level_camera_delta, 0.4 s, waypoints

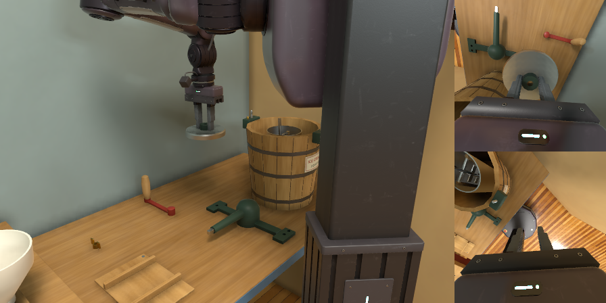R 385 184 988, 1 100 -1, 100 -1 7, 30. L -74 298 1060, 0 100 0, -81 0 58, 33. Base. Camera 573, -1 34 94, 100 2 0

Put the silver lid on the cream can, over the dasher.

R501499500500500500500 L635449534500530500486 B500500500
